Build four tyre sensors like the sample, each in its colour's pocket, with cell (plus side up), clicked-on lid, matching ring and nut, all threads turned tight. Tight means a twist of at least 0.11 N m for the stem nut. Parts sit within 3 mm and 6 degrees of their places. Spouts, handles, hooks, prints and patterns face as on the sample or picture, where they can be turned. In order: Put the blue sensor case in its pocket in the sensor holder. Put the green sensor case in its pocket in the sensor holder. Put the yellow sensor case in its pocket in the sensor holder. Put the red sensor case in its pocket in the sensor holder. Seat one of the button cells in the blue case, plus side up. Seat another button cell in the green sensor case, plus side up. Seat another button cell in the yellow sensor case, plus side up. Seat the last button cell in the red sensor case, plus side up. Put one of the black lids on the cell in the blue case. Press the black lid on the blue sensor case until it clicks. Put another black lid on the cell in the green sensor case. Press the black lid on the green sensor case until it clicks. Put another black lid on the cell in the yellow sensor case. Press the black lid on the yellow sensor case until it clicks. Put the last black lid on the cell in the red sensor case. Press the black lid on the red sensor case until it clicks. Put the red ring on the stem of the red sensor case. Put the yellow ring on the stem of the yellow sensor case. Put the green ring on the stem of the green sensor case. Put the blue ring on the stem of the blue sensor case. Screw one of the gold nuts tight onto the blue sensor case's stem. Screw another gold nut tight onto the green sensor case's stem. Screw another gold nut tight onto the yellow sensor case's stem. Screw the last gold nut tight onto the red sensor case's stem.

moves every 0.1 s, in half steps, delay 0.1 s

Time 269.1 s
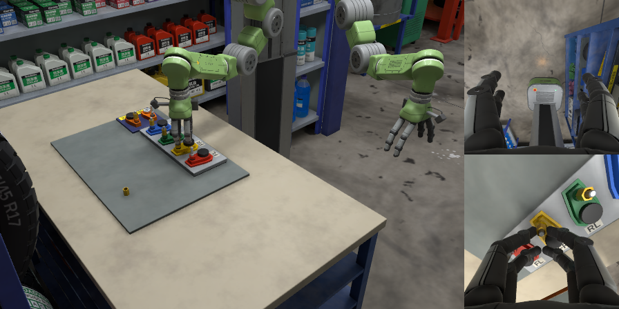C534 R461687554500600500512500599011t518487646i518514646m482507643r482493643e506645613 L636687544500600500414500448126t518574647i518426647m482426647r482574647e615646616

R492500486498622500500t500513494i500481492m500489495r500511495e490500486
R490500490500622500500t500513495m500489495e490498486
R487500494500620500500e488500486
R485500495500620500500e488500488
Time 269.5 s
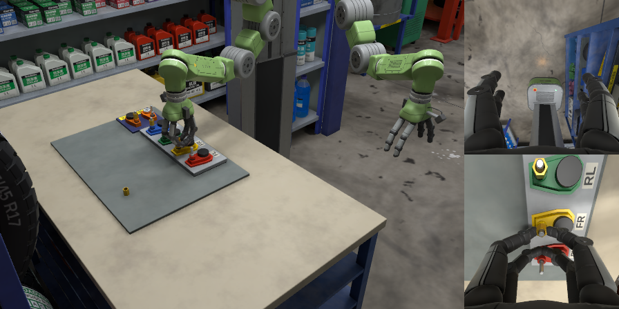C534 R459687550500600500583500555010t518487646i518513645m482506643r482494643e504646610 L636687544500600500414500448126t518574647i518426647m482426647r482574647e615646616

R484500499500622500500e490502490
R483500503500622500500e491502492
R482498507498622500500e493502495
R486500512498620500500e494504499
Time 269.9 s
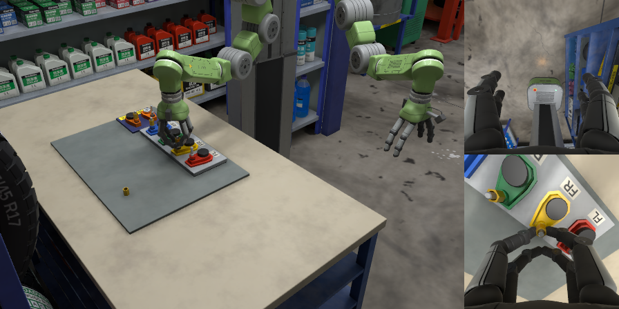C534 R455687550500600500596500472010t518487646i518513645m482506643r482494643e502646608 L635687544500600500414500448126t518574647i518426647m482426647r482574647e615646616

R487500514500620500500e496502501
R491500517500620500500e497500504
R494500519500622500500e501502506
R498500522500622500500e504502509
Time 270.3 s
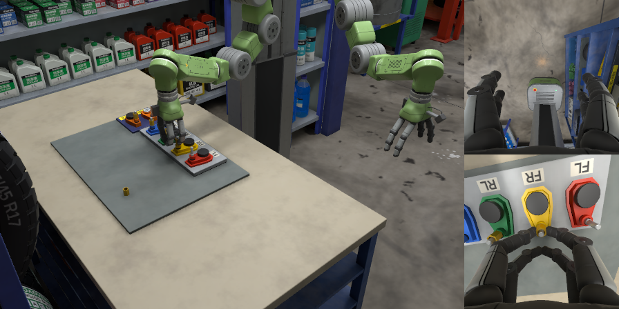C534 R452687552500600500542500409010t518487646i518513646m482506643r482494643e501646608 L635687544500600500414500448126t518574647i518426647m482426647r482574647e615646615

R502500521500622500500e506502511
R504500521500622500500e508502512
R509500520500620500500e512502514
R513500519500620500500e514502515
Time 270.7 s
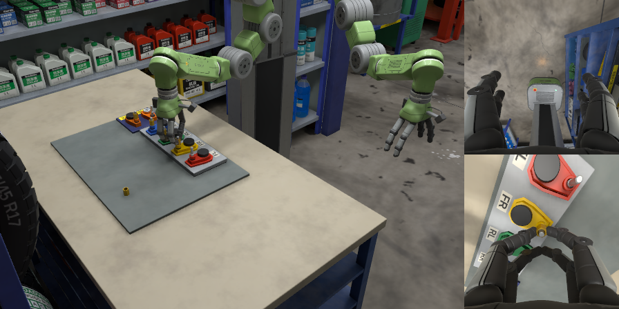C534 R453687556500600500458500409010t518487646i518513646m482506643r482494643e502646610 L636687544500600500414500448126t518574647i518426647m482426647r482574647e615646615

R516500515500622500500e512506512
R516500511500620500500
R517500507500604500500
R513500505500584500500
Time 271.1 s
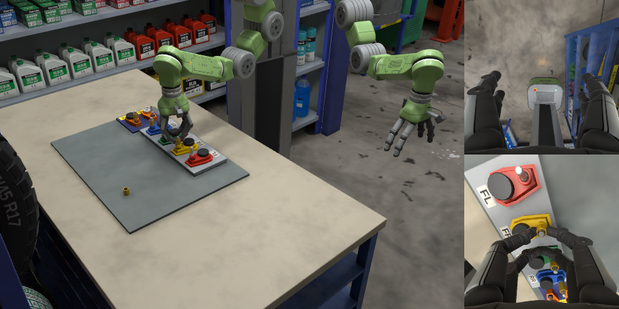C534 R456687558500600500404500472010t518488646i518513646m482506643r482494643e504648613 L636687544500600500414500448126t518574647i518426647m482426647r482574647e615646615

R508500503500550500500
hold
hold
R502500502500500500500
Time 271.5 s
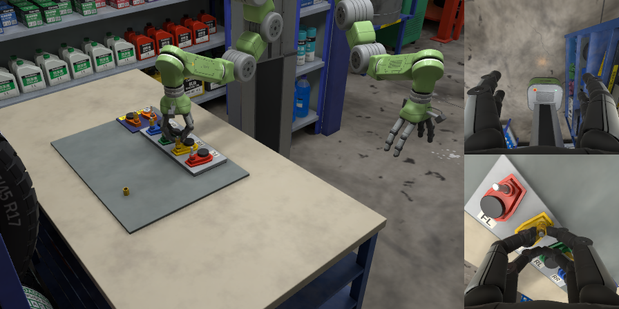C534 R457687559500600500400500501010t518488646i518513646m482506643r482494643e505650613 L636687544500600500414500448126t518574647i518426647m482426647r482574647e615646615

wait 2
Rt500510496i499486495m500492497r500508497
R500498502500496500500t500503499i500495499m500497499r500503499
R496498501500476500500t500499500i500501500m500501500r500499500
R494498501500452500500t500499500
R490498500500422500500t500498500i500502500m500502500r500498500
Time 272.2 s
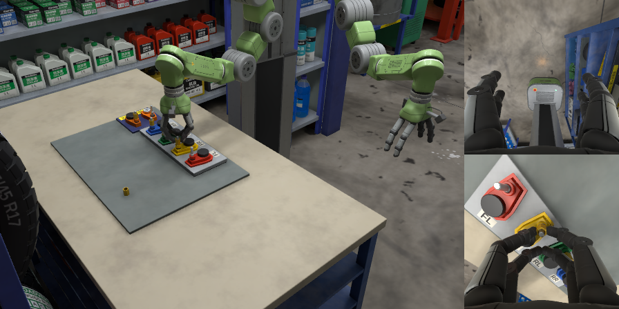C534 R457687559500600500400500495012t518487647i518514646m482507644r482493644e505650613 L636687544500600500414500448126t518574647i518426647m482426647r482574647e615646615

R486498497500398500500t500498500i500502500m500502500r500498500
R485498493500386500500t500494500i500505500m500507501r500493501e493476495
R488498490498384502500i500506500m500509502r500491502e493472493 Le500496500
R490496488498384502500i500504500m500509502r500491502
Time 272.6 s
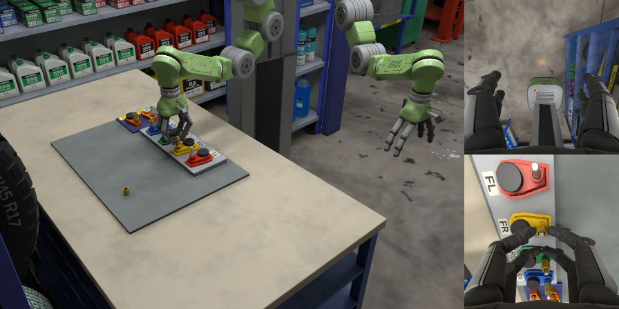C534 R454687558501600501424501435018t518483647i518518646m482510644r482490644e504646612 L636687544500600500414500448126t518574647i518426647m482426647r482574647e615646616

R494498487500384500500i500501500m500507502r500493502
R497496485500384500500
R501498484500384500500m500503501
R505498487498384500500
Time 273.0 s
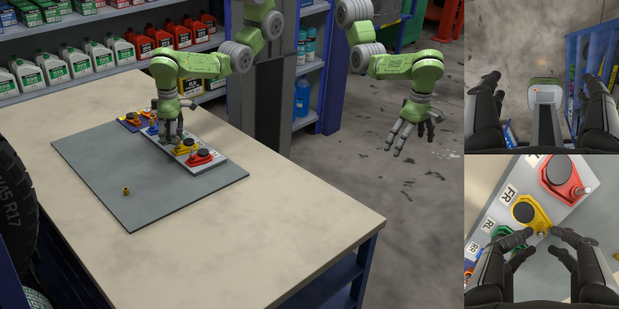C534 R452687554500600500497500400026t518480647i518521647m482519646r482481646e502641610 L636687544500600500414500448126t518574647i518426647m482426647r482574647e615646616

R508498487498384500500r500499500e501492494
R512498488498384502500e501500496
R514498490500386502500e503504496
R515498495500386500500e504502499
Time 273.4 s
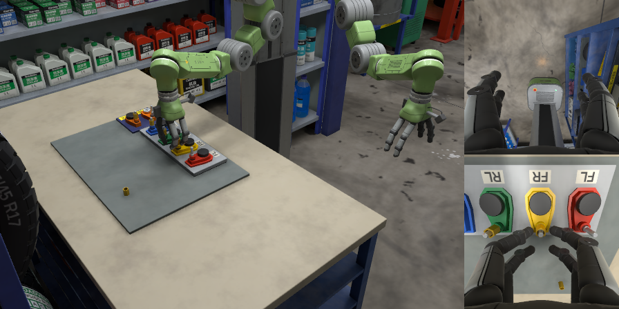C534 R454687551500600500572500430025t518480647i518521647m482520647r482480646e502639609 L636687544500600500414500448126t518574647i518426647m482426647r482574647e615646616

R517498497500384500500e506502501
R518500501500384500500e507502505
R517498505500384500500e509502508
R517498509500384500500e510502510
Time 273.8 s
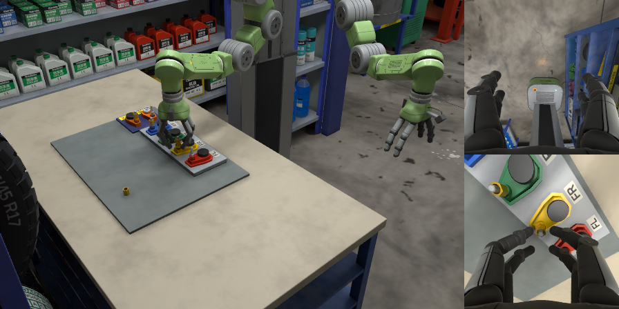C534 R457687550500600500600500505025t518480647i518521647m482520647r482480646e503640609 L636687544500600500414500448126t518574647i518426647m482426647r482574647e615646616

R516498511500384500500e510504512
R516498513500384500500e510504512
R511498516500384500500e510502514
R507498520498384500500e510504514
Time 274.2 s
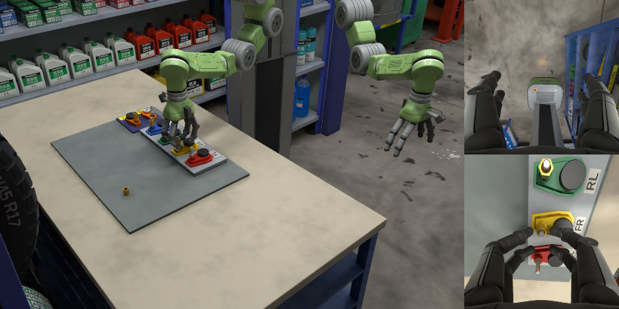C534 R460687551500600500563500577025t518480647i518521646m482520647r482480646e505640612 L636687544500600500414500448126t518574647i518426647m482426647r482574647e615646616

R504498521500384500500e508504512
R502498521500384500500e506504509
R498498520500386500500t500503500i500497500m500497500r500502500e505500507
R495500515500406500500t500505500i500495500m500495500r500504500e503500505
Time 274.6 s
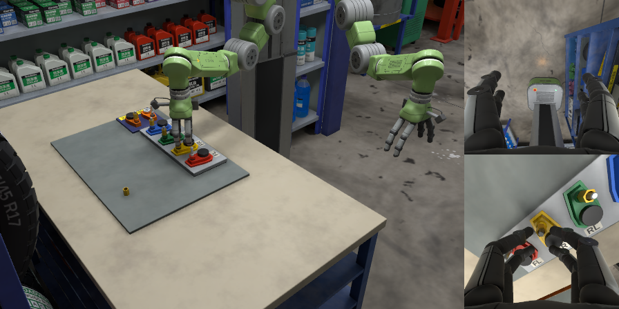C534 R461687555500600500486500599025t518480647i518521646m482520647r482480646e507641615 L636687544500600500414500448126t518574647i518426647m482426647r482574647e615646615

R494500511500432500500m500495500r500504500e500498502
R497498508500462500500t500505500i500495500m500495500r500504500
R499498504500492500500t500504500i500495500m500496500r500504500
R504498499500530500500t500501500i500498500m500499500r500502500
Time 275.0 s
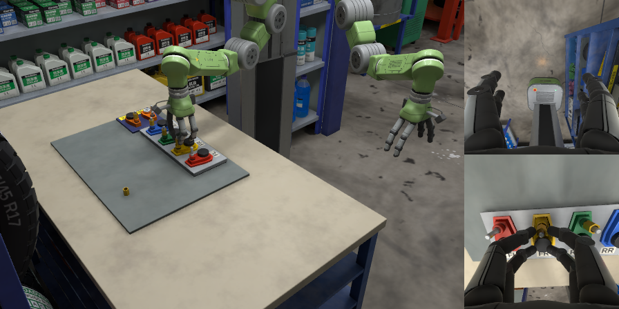C534 R460687557500600500439500579015t518485647i518516647m482515647r482484646e508640615 L636687544500600500414500448126t518574647i518426647m482426647r482574647e615646615

R505498493500566500500t500505498i500493497m500493497r500507498
R506500489500596500500t500510495i500485493m500486493r500513494
R505500485500614500500t500514494i500481491m500482491r500517492
R501500484500622500500m500487494
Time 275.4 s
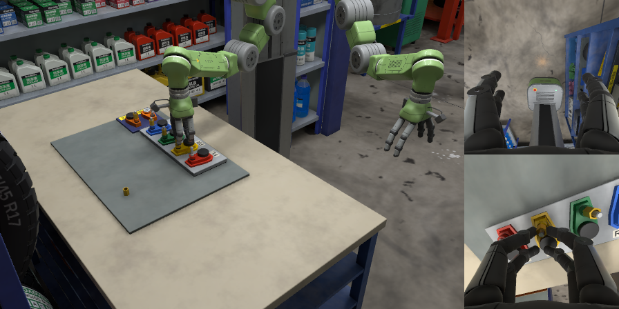C534 R461687555500600500485500599011t518487646i518514646m482506643r482493643e506644613 L636687544500600500414500448126t518574647i518426647m482426647r482574647e615646616

R497500485500622500500i500481492m500489495
R492500486500622500500e489510484
R490500488500624500500e488500486
R487500492500624500500e488498486
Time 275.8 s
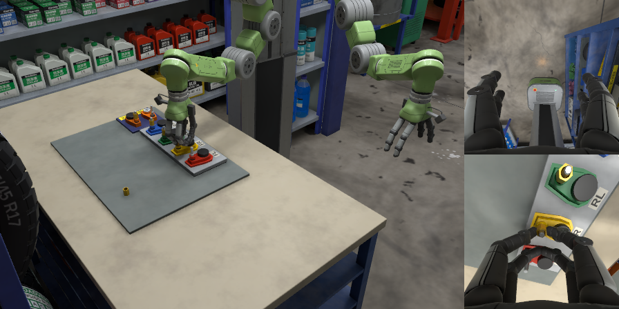C534 R460687552500600500558500582010t518488646i518513646m482505643r482493643e505647611 L636687544500600500414500448126t518574647i518426647m482426647r482574647e615646616

R485500495500624500500e488500488
R482500499498624500500e490502490
R483500503498624500500e491502492
R482500507500624500500e491502494
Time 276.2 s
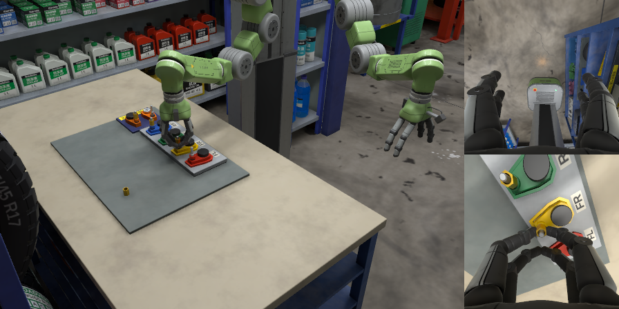C534 R457687550500600500600500507010t518487646i518513646m482505643r482493643e502646608 L635687544500600500414500448126t518574647i518426647m482426647r482574647e615646616

R484500509500624500500e492500497
R487500514500624500500e496502501
R489500516500624500500e499502504
R492500519500624500500e501502506
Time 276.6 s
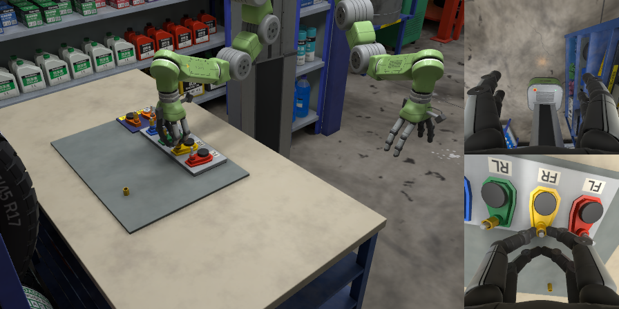C534 R453687551500600500569500427010t518487646i518513646m482505643r482493643e501646608 L636687544500600500414500448126t518574647i518426647m482426647r482574647e615646615

R496500522500624500500e504500511
R500500522500624500500e508500514
R504500521500624500500e510502514
R509500520500624500500e512504514
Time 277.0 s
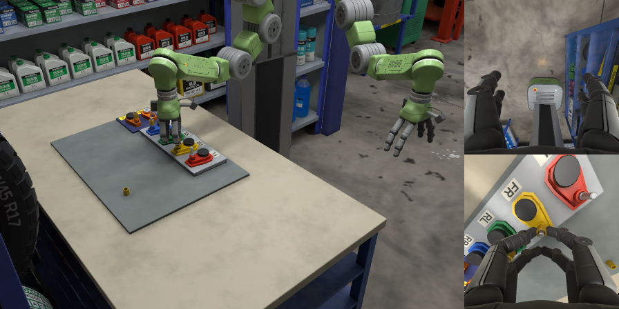C534 R452687555500600500488500401010t518487646i518513646m482505643r482493643e502646610 L636687544500600500414500448126t518574647i518426647m482426647r482574647e615646615

R513500517500624500500e514504515
R516500515500624500500e512510512
R518500511500620500500
R517500507500606500500
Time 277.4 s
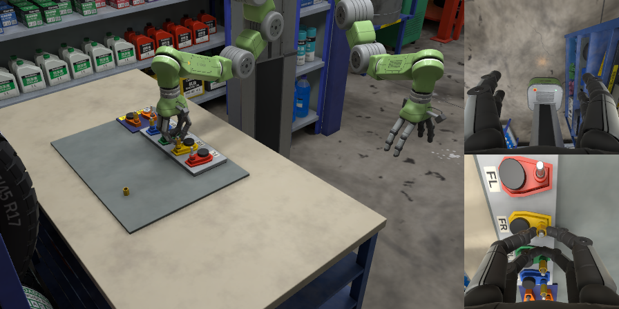C534 R455687558500600500410500456010t518487646i518513646m482505643r482493643e504649613 L636687544500600500414500448126t518574647i518426647m482426647r482574647e615646615

R514500503500586500500
R510500502500552500500
R504500503500520500500
hold
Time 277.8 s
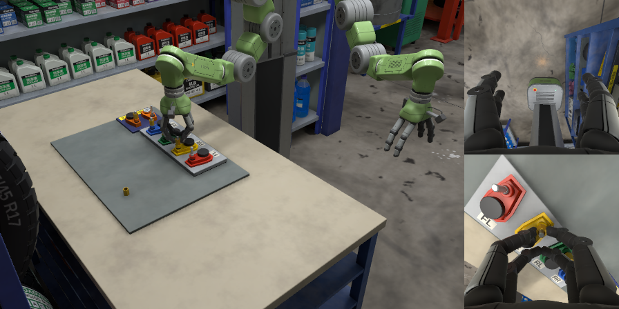C534 R457687559500600500400500505010t518488646i518513646m482505643r482493643e505651613 L636687544500600500414500448126t518574647i518426647m482426647r482574647e615646615

hold
Rt500507498i500491497m500495498r500505498
R500498502500496500500t500499500i500499500m500499500r500501500
R498498502500476500500i500501500m500501500r500499500
R494498501500450500500t500499500i500501500m500502500r500499500
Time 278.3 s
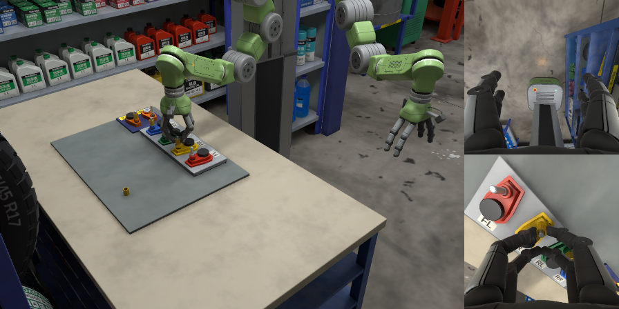C534 R457687559500600500400500506011t518487647i518514646m482505643r482493643e505651613 L636687544500600500414500448126t518574647i518426647m482426647r482574647e615646615

R488498500500420500500t500498500i500502500m500502500r500498500
R486498497500398500500t500497500i500502500m500503500r500497500
R485498495500386502500t500494499i500505499m500509501r500493501e495476495
R487498492500384502500t501495500i500505500m500510502r500491502e495472495 Le500494498
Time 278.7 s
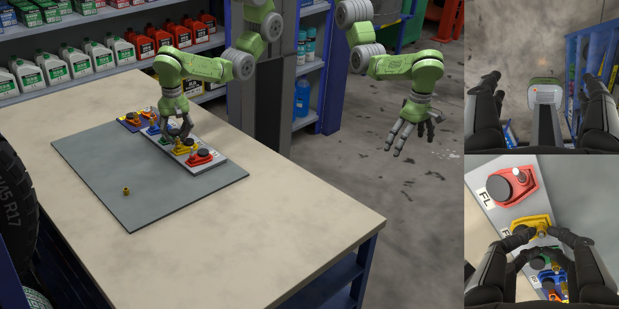C534 R454687558501600500415501447018t518484646i518517647m482508643r482490644e504647612 L636687544500600500414500448126t518574647i518426647m482426647r482574647e615646615

R490496488500384502500i500503500m500510502r500492502
R494498487500384500500m500506502r500494502
R497496485500384500500
R499498486498384500500m500502501
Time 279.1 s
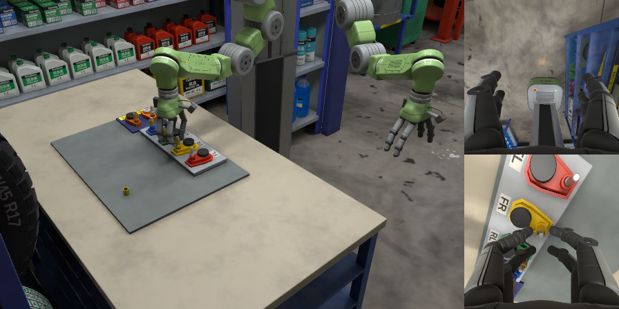C534 R453687555500600500472500404025t519479646i518521646m482518645r482482646e503643611 L636687544500600500414500448126t518574647i518426647m482426647r482574647e615646616

R503498486498384500500
R508498487500384500500
R512498488500384502500e501492494
R514498490500384502500e503500496
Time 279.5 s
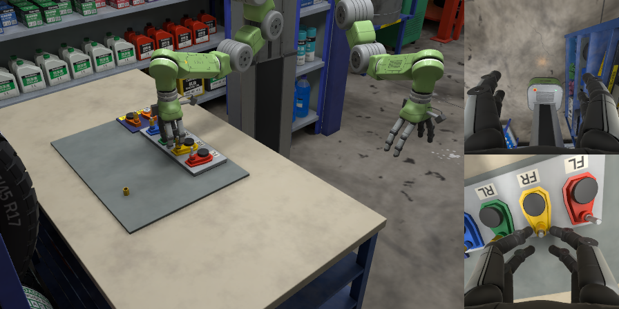C534 R453687552500600500552500415025t519479647i518521646m482520646r482480646e502639609 L636687544500600500414500448126t518574647i518426647m482426647r482574647e615646616

R516498493498386500500e502502498
R517498497500384500500e504502501
R518498499500384500500e508502503
R518498503500384500500e507502505
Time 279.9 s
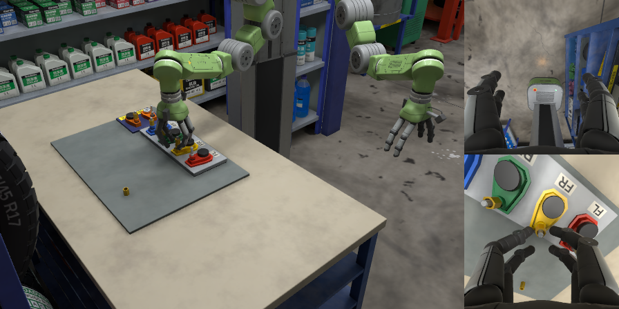C534 R456687550500600500598500481026t519479647i518521646m482520646r482480646e503639609 L636687544500600500414500448126t518574647i518426647m482426647r482574647e615646616

R517498507500384500500e509504508
R516498511500384500500e510504510
R516498515500384500500e510502512
R511498516500384500500e510504512
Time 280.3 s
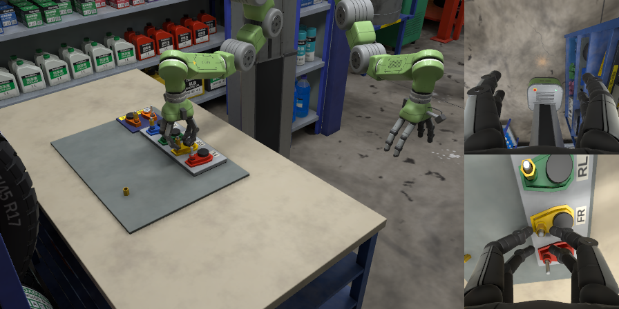C534 R459687550500600500581500559026t519479647i518521646m482520646r482480646e505640611 L636687544500600500414500448126t518574647i518426647m482426647r482574647e615646615

R509500518500384500500e508504512
R505500519500384500500e508506512
R502498521500384500500e506504511
R498498520500386500500t500503500i500498500m500498500r500502500e504502509
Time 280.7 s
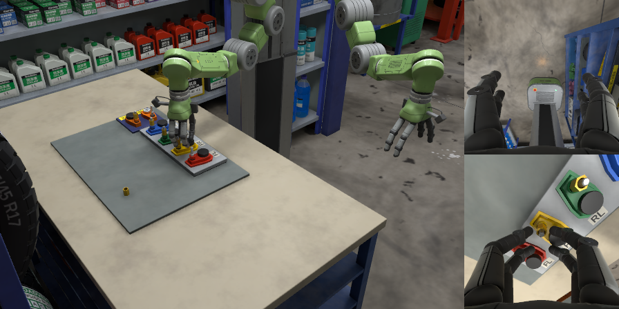C534 R461687554500600500511500599026t519479647i518521646m482520646r482480646e507641614 L636687544500600500414500448126t518574647i518426647m482426647r482574647e615646615

R495498515500406500500t500505500i500496500m500496500r500504500e503500505
R495498513500432500500i500496500r500504500e502498502
R499498508500464500500t500505500i500496500m500496500r500504500e500498502
R499498504500492500500t500505500i500496500m500496500r500504500e500500500
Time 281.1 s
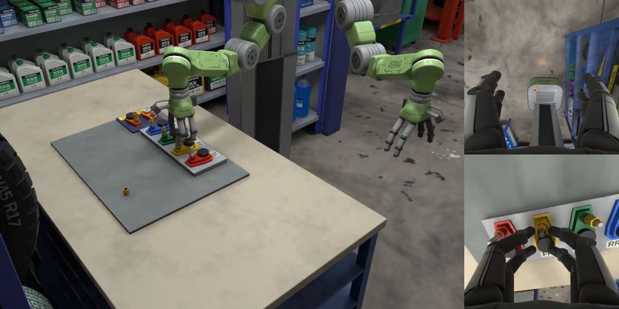C534 R461687556500600500447500585018t519483647i518518646m482517646r482483646e508641615 L636687544500600500414500448126t518574647i518426647m482426647r482574647e615646615

R502500498500528500500i500496500m500496500r500504500
R505500495500562500500t500503499i500496499m500496499r500504499
R506500489500592500500t500507496i500488495m500490495r500511495
R505500485500610500500t500512494i500481491m500484492r500516492
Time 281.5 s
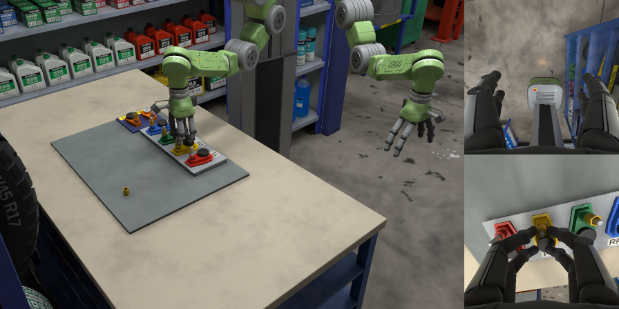C534 R461687556500600500468500595012t519487647i518515647m482512646r482488646e507643614 L636687544500600500414500448126t518574647i518426647m482426647r482574647e615646615

R501500484500616500500i500481491m500486493r500514493
R497500485498618500500t500513495i500481492m500489496r500511496
R492500486498620500500r500510496e489510484
R490500488500620500500e489498484
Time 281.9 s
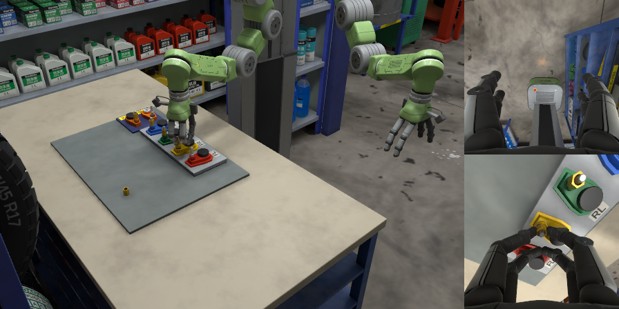C534 R461687552500600500539500592010t519488646i518514646m482506643r482494643e505647612 L636687544500600500414500448126t518574647i518426647m482426647r482574647e615646615

R487500492500618500500m500490495e488496486
R485500495500618500500e488500488
R484500499498618500500e488504488
R484500501498618500500e489508492 Le500498498
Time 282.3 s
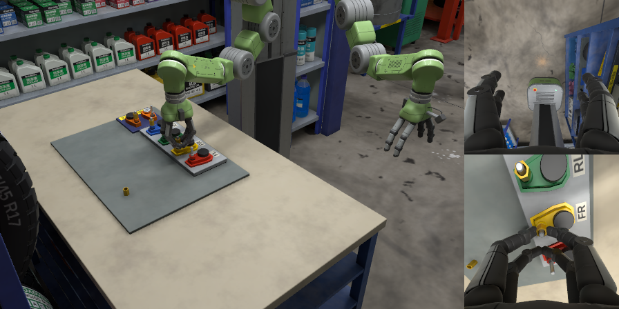C534 R458687550500600500595500532010t519488646i518513646m482506643r482494643e503646609 L636687544500600500414500448126t518574647i518426647m482426647r482574647e615646616

R485500505500620500500t500512495i500483493e491504494
R484500509500620500500e494500497
R487500514500618500500e496500501
R489500516498618500500e497502504
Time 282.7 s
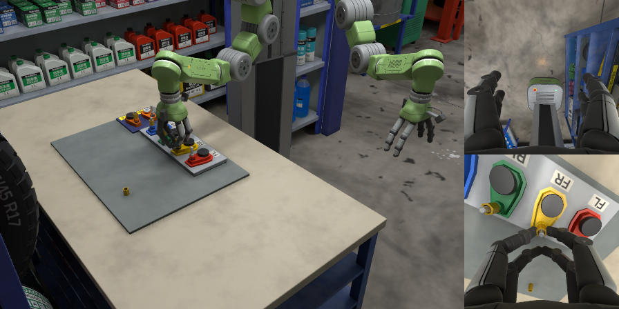C534 R454687550500600500587500450010t519488646i518513646m482506643r482494643e501647607 L635687544500600500414500448126t518574647i518426647m482426647r482574647e615646616

R492500519498620500500m500491496r500509496e501502506
R496500520500620500500e502502509
R500500520500618500500e504502509
R502500521500618500500e508504512
